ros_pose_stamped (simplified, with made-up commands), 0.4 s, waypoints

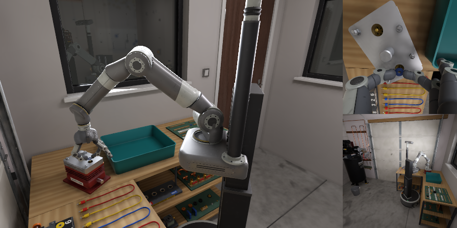R 656 104 163, 0 0 -100, -68 -73 0, 15, tips 0 -21 158, 30 101 173, 0 17 160, -30 101 173. Base. Camera 9 858 753, 24 -90 -35, -97 -25 0
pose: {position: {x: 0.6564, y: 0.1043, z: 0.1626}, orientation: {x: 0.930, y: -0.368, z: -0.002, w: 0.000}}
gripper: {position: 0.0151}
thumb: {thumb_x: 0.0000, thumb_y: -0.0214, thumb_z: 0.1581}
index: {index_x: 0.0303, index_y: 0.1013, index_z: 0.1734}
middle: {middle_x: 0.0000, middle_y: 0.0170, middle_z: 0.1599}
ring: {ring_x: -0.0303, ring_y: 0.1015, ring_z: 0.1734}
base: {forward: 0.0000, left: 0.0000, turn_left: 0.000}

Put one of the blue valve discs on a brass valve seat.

pose: {position: {x: 0.6563, y: 0.1046, z: 0.1479}, orientation: {x: 0.930, y: -0.368, z: 0.000, w: -0.001}}
gripper: {position: 0.0002}
thumb: {thumb_x: 0.0000, thumb_y: -0.0189, thumb_z: 0.1562}
index: {index_x: 0.0303, index_y: 0.1009, index_z: 0.1736}
middle: {middle_x: 0.0000, middle_y: 0.0126, middle_z: 0.1575}
ring: {ring_x: -0.0303, ring_y: 0.1011, ring_z: 0.1736}
